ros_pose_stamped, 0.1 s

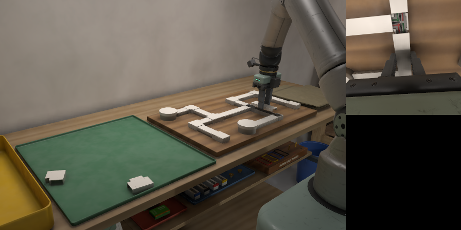R 523 -365 64, 1 0 -100, 0 -100 0, 29. Camera -166 642 477, 72 -58 -37, -63 -78 1
pose: {position: {x: 0.5228, y: -0.3651, z: 0.0635}, orientation: {x: -1.000, y: 0.001, z: -0.004, w: 0.000}}
gripper: {position: 0.0290}

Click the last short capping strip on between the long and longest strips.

pose: {position: {x: 0.5227, y: -0.3651, z: 0.0530}, orientation: {x: -1.000, y: 0.002, z: -0.004, w: 0.000}}
gripper: {position: 0.0204}
